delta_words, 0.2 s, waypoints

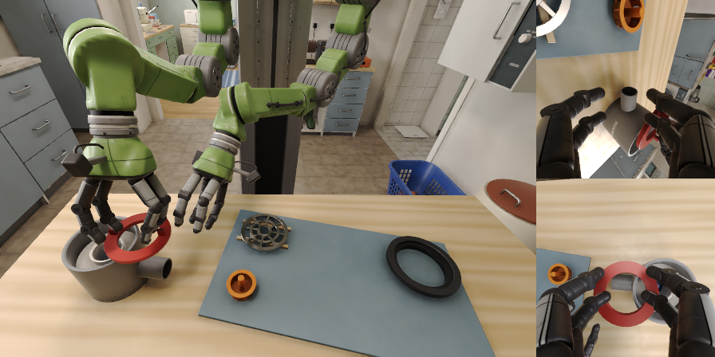R -214 311 256, 0 92 -39, -100 1 0, 53, tips 18 -34 147, 18 34 147, -18 29 146, -18 -29 146. L -132 367 327, -32 70 -64, -8 -69 -72, 52, tips 19 34 146, 18 -34 146, -18 -35 146, -18 34 146. Base. Camera 468, 2 61 79, 100 -3 0

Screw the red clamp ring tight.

R left 49 away 9 cw 2 open 1t500500500m500547495r500454495 L left 32 near 8 tipnear 1 cw 3 open 1t500500500i500500500m500500500r500501500 B500500500
